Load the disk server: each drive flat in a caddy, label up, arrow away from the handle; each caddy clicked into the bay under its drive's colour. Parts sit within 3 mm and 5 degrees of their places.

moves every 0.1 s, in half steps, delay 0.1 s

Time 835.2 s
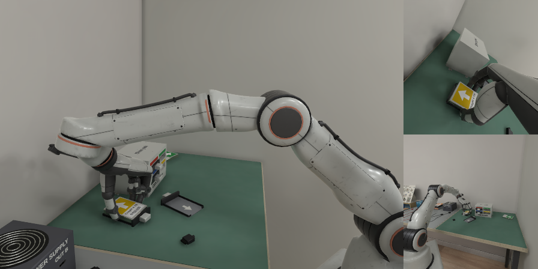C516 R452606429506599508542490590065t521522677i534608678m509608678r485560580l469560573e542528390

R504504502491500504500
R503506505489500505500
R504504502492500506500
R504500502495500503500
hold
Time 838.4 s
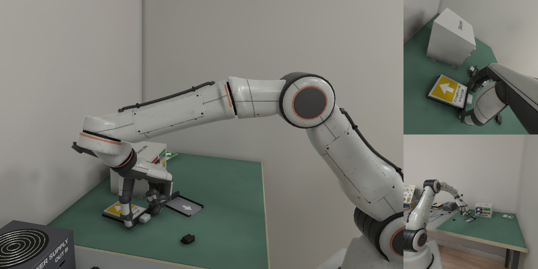C516 R466607423503600501554498584072t521515677i534615678m509602678r486557594l470555585e551518390

Rm500488500
Rm500488500
Rm500488500
Rt501516499i500493500m499496498r500501498l500500498
Rt502534495i499485498m499492494r500500496l501500496
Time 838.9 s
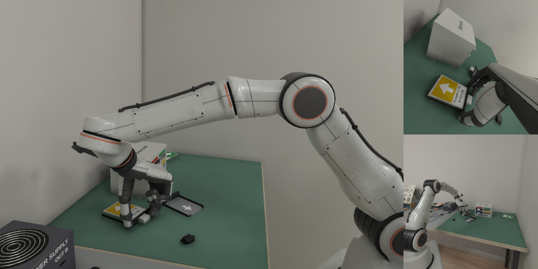C516 R466607423503600501554498584066t521514677i533614678m509588679r486557594l470555584e551518390

Rt503546491i499480497m499487491r500500496
Rt503542492m499483492r500500496l501501496
R503498501t504544491i498476497m499479492r500500496l501501496
Rr500500496
Rr500501496l500501497
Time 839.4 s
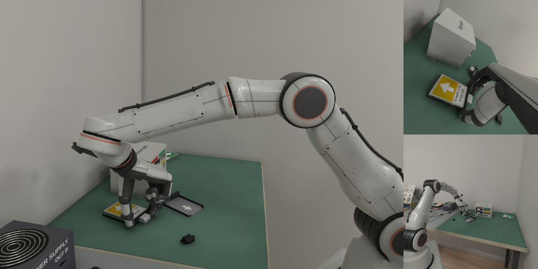C516 R466607423503600501554498584062t521518677i534613678m510590678r486557587l470556578e551518390

Ri498477496r500501496l500501497
R503496501
R504488499501500504500r499501496l500501497
R504478499501500509500
R505472497503500512500
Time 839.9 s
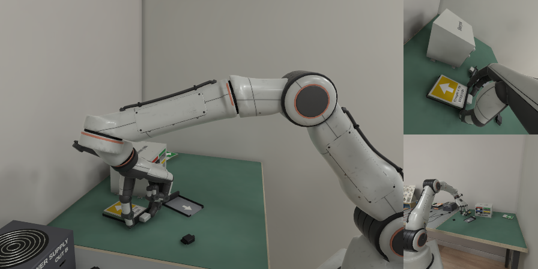C516 R466605423500600501554499584062t521518677i534612678m510589678r486558581l469558573e553516390

R503474498504500509500t504545490r500502498l500501499
R504482499503500505500
hold
Rr499502499
hold
R504496499
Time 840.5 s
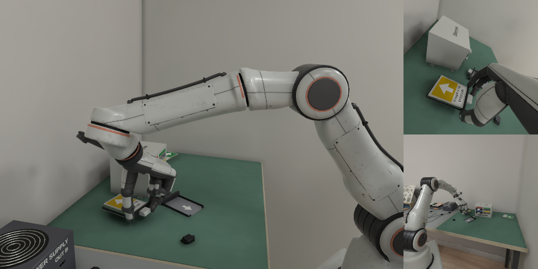C516 R466602423496600503554500584062t521518677i534612678m510589678r486561579l469559572e556514389

R521488503
R541480506
R568470514501498502500
R591466523501494502500
R600472534500492500500
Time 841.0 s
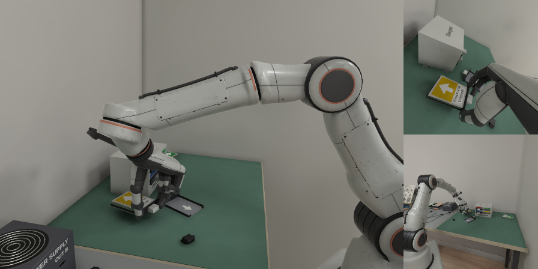C516 R477598425495600503553500585062t521518677i534612678m510589678r485561579l469559572e570505390

R600484544500492500500
R593494558502492499500
R589496570502492499500
R574496580501490497500
R562496591502490496500
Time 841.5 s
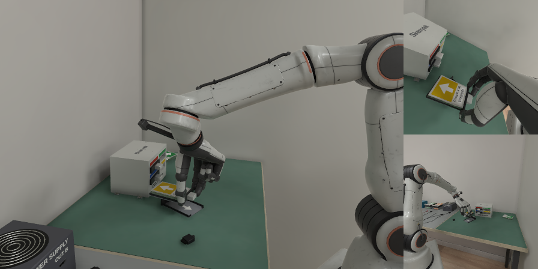C516 R502596440494600502545501589062t521518677i534612678m510589678r485561579l469559572e593497392

R545498602503490498500
R530498608503490501500
R514498609503490501500
R500498607504490499500
R488502593504492499500
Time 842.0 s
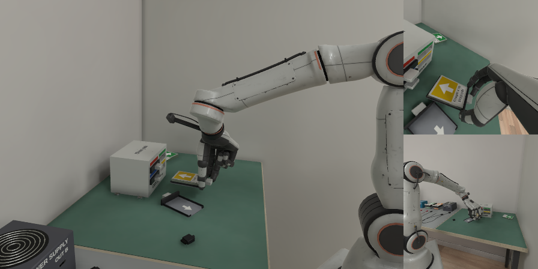C516 R510596468495600501535501594062t521518677i534612678m510589678r485561579l469559572e595497396

R482506577504494499500
R484506552503496501500
R491502530504496502500
R494498516
hold
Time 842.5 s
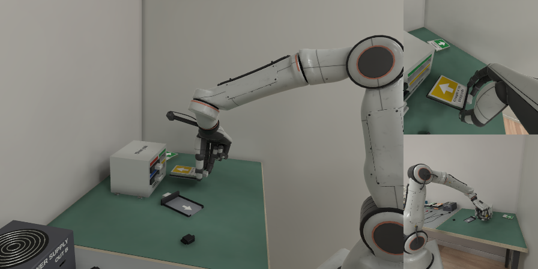C516 R507598483496600502530499595062t521518677i534612678m510589678r485561579l469559572e589499401

R499498503t505545490i497477496m498481492
hold
hold
hold
R483494504
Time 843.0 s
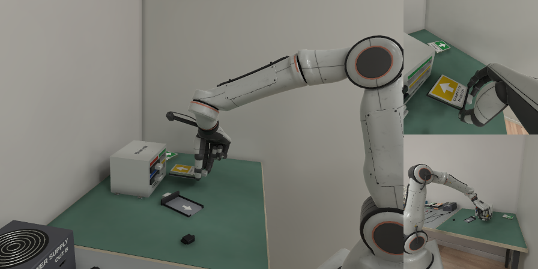C516 R506598484495600503530499595062t523518677i533613678m509589678r485561579l469559572e589499401

R467490508
R464492508
R468494507t502545490m499482493
R476496504
R484498501501498502500
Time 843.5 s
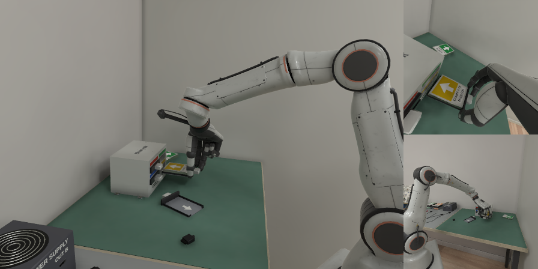C516 R498597486496600503530499595062t523518677i533613678m509589678r485561579l469559572e582501404

R491500501
R494502502
R489502502
R487500502
hold
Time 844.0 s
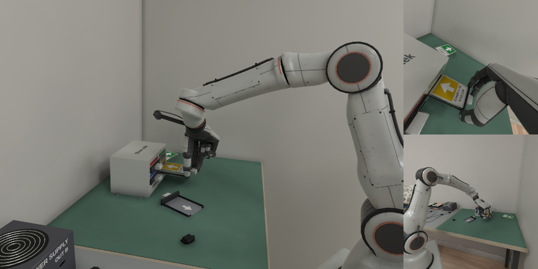C516 R497598486496600503531498595062t521518677i532613678m508588678r485561579l469559572e580502405

R488496503
hold
hold
R499496503
R508496502
R516496499t503545490i500477496m500481491
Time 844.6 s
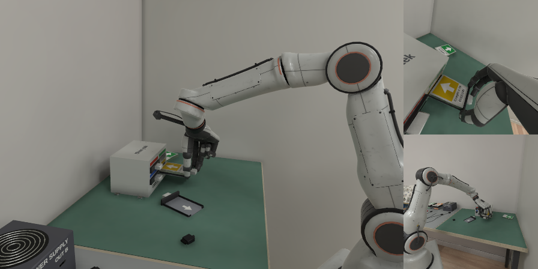C516 R497597486496600503530498595062t522518677i532613678m509589678r485561579l469559572e581502404

R524498496
R527496494
R524494496
R515496497
hold
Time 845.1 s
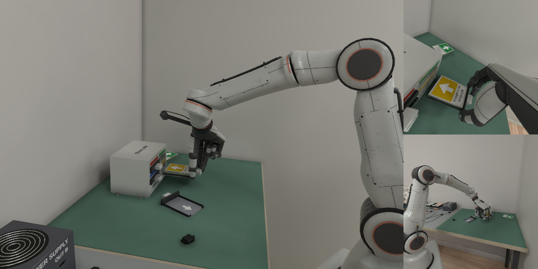C516 R502597485495600503529498596062t522517677i533612678m510588677r485561579l469559572e586500402

hold
hold
R494492502
R485488503499498503500
R481490503
R482494502
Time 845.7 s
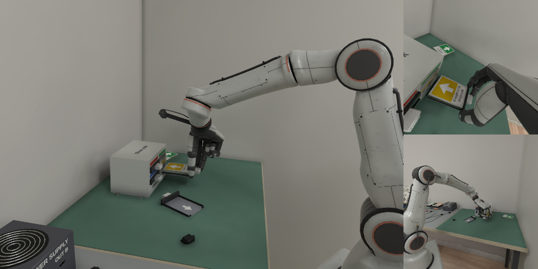C516 R499596486495600503529499596062t522517677i533612678m510588677r485561579l469559572e584500403

R487498502
R491500501
R494502502
R494502502
R494500502
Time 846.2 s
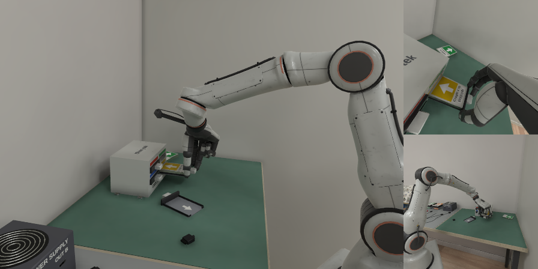C516 R496597486495600503529499596062t522517677i533612678m510588677r485561579l469559572e582502404

R494498502
R497496499
Rt504546490m498482492
hold
hold
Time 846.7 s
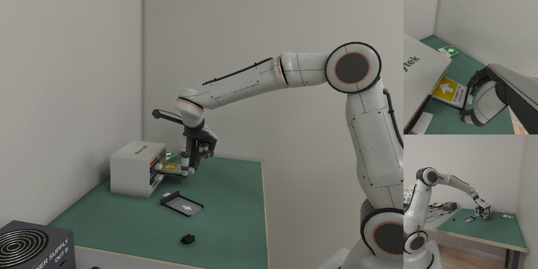C516 R495597486495600503529499596062t522518677i533612678m509589677r485561579l469559572e581502405

R488498503
R472498505
R461500507
R460500508
R461498507
R467498505t503535494i499483498m499486495
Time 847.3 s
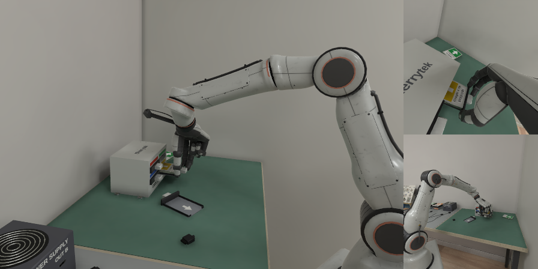C516 R486598488495600503529499596062t522517677i533612678m509589677r485561579l469559572e573506408

R476498504t501512499i500494499m500495498
R485498503t500499500i500501500m500501500
R489498502t500499500i500501500
R489498502t500499500i500502500m500502500
R493500500500500500500t500499500i500502500m500502500
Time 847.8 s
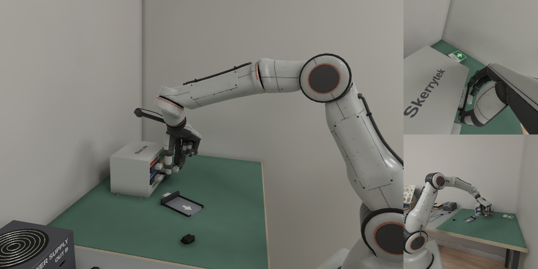C516 R480598489495600503529499596066t521515677i533614678m509590678r485561579l469559572e569509410

R496498501t500497500i500506500m500507500r500499502l500499502
Rt500494500i500510500m500518500
Rt500494500i500511500m500525500r500497508l501497507
Rt500498500i500506500m500521500r500498505l501499504
Rt500502500i500501500r501496506l501498507
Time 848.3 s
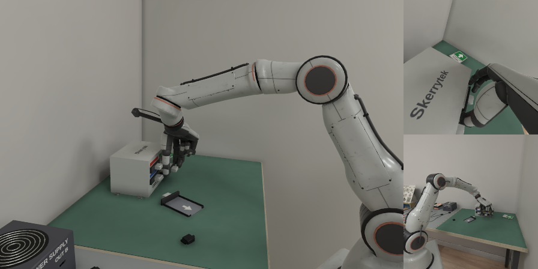C516 R479598489495600503529499596089t521509677i533626678m509613678r485558585l469557577e568509410

R513498498502500506500i500497500r501498505l501499506
R525498495505500514500t500502500i500496500r500498504
R532498493503500519500i500496500r500500503
R530498494502500521500t500502500i500498500m500497500r500501503l501500501
R519500497502502518500t500507500i500494500m500492500
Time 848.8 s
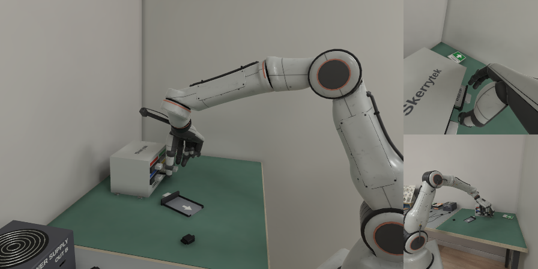C516 R483598488484599505529500596088t521512677i533622678m509620678r486556592l469555584e577504406

R512500497502504518500t500511500i500489500m500488500
R508500497500504517500t500511500i500488500m500488500
R509500499500504517500t500510500i500488500m500488500
R507500500500504517500t500509500i500488500m500488500
R508500497501504516500t500509500i500488500m500495500
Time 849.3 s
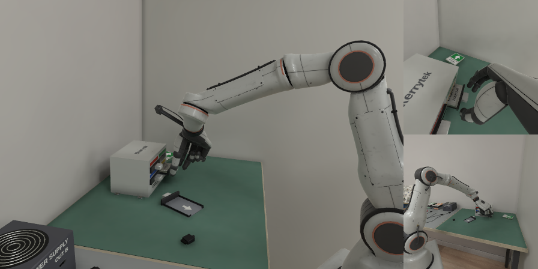C516 R484598488468595506531504595057t521526677i533607678m509602678r486557593l470555584e584501404

R508500497502504518500t500509500i500495500m500496500
R508502497501504519500t500504500i500496500
R509502499500504517500t500500499i500499500m500499500
R508502497501504516500t500506498i500495499m500496499r499501499l500500499
R506500498502504518500t500502500i500499500m500499500r499501500l500500501
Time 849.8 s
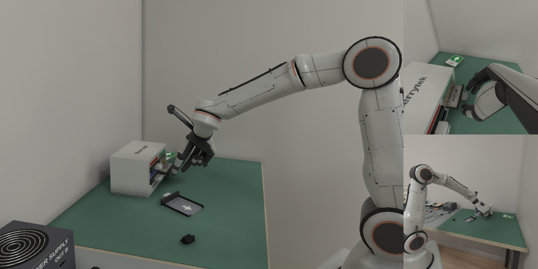C516 R485599488453588509534509594041t522534676i533597678m509597678r486557593l470555584e590499401

R506502498502504518500t500506499i500497499m500497499r500500499l500500499
R506502498501504516500t501512498i499494499m499494498r500501496l501501497
R508502497501504516500t500499500i500501500m500502500r500500501l501500500
R508502497501506516500m500504501l500500502
R503502498501506516500t499492502
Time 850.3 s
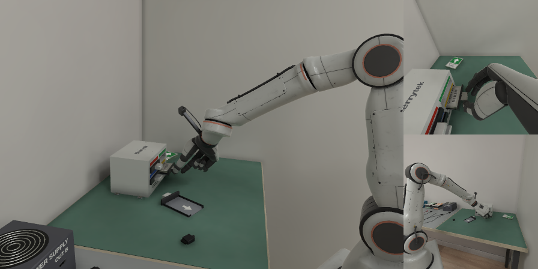C516 R485599487440579512536513593030t522542675i533593677m509594677r486557592l470556583e593498399

R490502500501502512500
R478500503500500507500t500499500
R470500506
R467498505
R472498505
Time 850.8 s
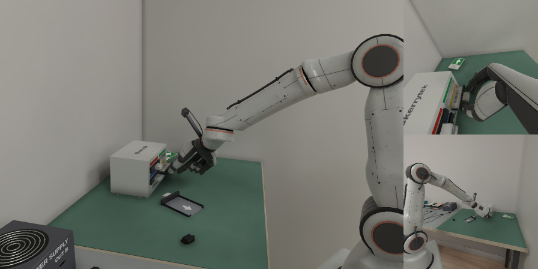C516 R480600488435574513536515592038t521536676i533596678m509596678r486557594l469556585e590499401

R478496503
R481498503
R482498502t501500501
R481500503t504499501
R475500502t505502500m500499499r500500499l501500499
